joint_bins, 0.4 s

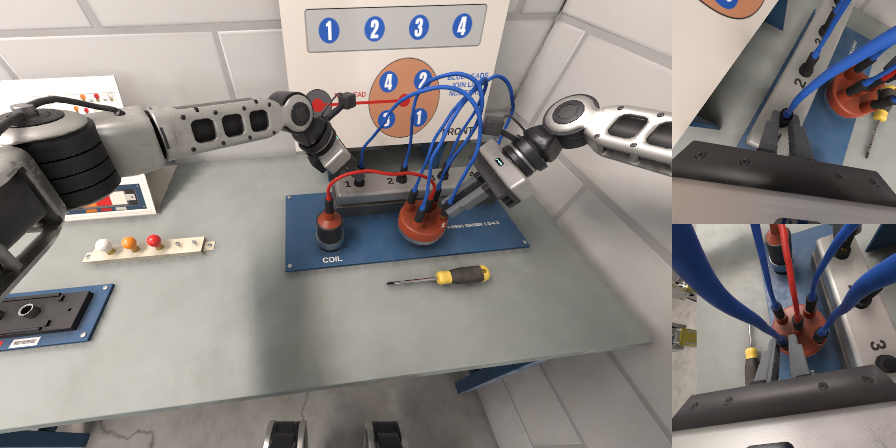R joints 81 57 -95 84 126 -67 -81, 469 -222 922, -7 62 -78, 99 11 -1, 14. L joints 80 15 -94 65 101 -44 -26, 579 -46 913, 23 -58 -78, -93 -37 1, 14. Torso joints 425. Base. Head 0 50. Camera 116 0 1294, 64 0 -77, 0 -100 0

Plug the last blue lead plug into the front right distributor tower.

128 128 128 128 128 128 128 1 126 129 127 129 126 131 130 0 128 128 128 128 128 128
